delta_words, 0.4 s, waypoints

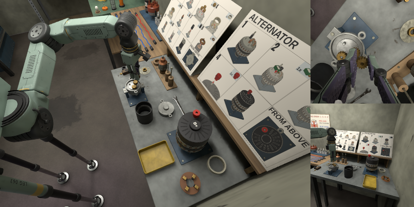R -114 554 560, 1 100 1, 42 -1 91, 20. Base. Camera 679, -3 82 57, 100 4 0

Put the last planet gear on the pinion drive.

R left 43 down 11 near 22 tipnear 1 ccw 1 tipleft 1 close 9 B500500500
